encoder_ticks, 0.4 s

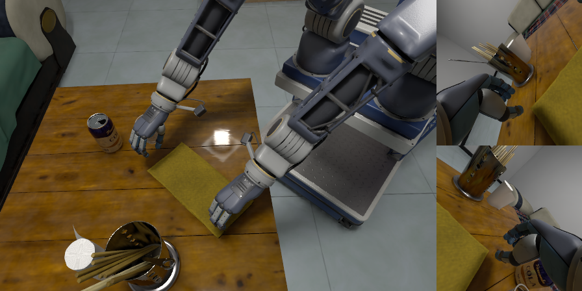R joints 5 42 -19 108 130 30 -136, 781 -279 660, 23 0 -97, 97 -2 23, 26, tips 12 20 105, 17 59 105, 3 59 105, -11 59 102. L joints -2 42 19 110 29 -28 -32, 785 -26 661, 27 -4 -96, -95 15 -28, 27, tips 12 -19 104, 18 -59 106, 3 -59 105, -11 -60 102. Torso joints 281. Camera 940 115 1217, -41 -40 -82, -67 74 -2
2106,2523,1830,3278,3525,2386,505,26,12,20,105,17,59,105,3,59,105,-11,59,102,2029,2523,2262,3300,2376,1730,1685,27,12,-19,104,18,-59,106,3,-59,105,-11,-60,102,281

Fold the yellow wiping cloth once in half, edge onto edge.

2108,2366,1803,3447,3486,2401,477,39,12,13,105,17,66,105,3,66,105,-11,66,102,2029,2365,2287,3471,2413,1714,1711,40,12,-13,104,18,-66,105,3,-65,105,-11,-66,102,282
